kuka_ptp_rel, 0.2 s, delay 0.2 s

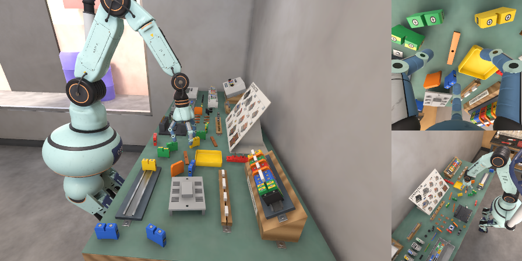R joints 8 17 124 -15 25 17, 396 -92 916, 9 -14 -99, 97 -20 12, 90, tips 0 -53 147, 46 27 147, -45 26 147. Torso joints 272. Base. Camera 369 -856 1328, 8 90 -44, 100 -8 1

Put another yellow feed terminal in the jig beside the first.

PTP_REL {A1 -3.39, A2 1.96, A3 -3.64, A4 -1.81, A5 2.47, A6 0.25}
GRIP(90.6)
